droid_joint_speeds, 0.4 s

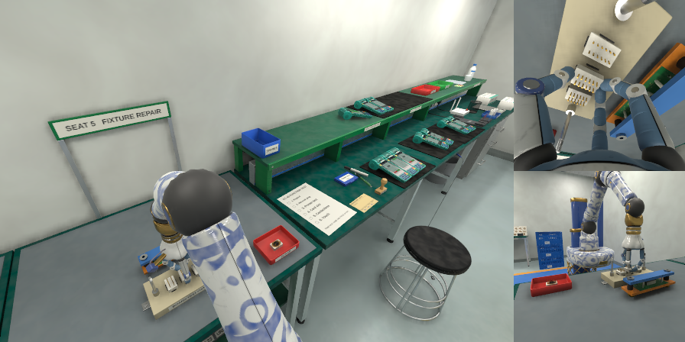R joints -5 32 -3 102 2 46 3, 529 23 53, 0 0 -100, 100 -3 0, 28, tips 0 -48 146, 8 5 145, -6 5 145. Torso joints 431. Base. Camera 13 99 723, 68 -49 -54, -58 -81 0

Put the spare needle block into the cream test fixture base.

[0.00, 0.04, 0.00, 0.01, 0.00, -0.05, 0.00, 0.91, 0.000, 0.000, 0.000, 0.000, 0.000, 0.000, 0.000, 0.000, 0.000, 0.000, 0.000, 0.000, 0.000]
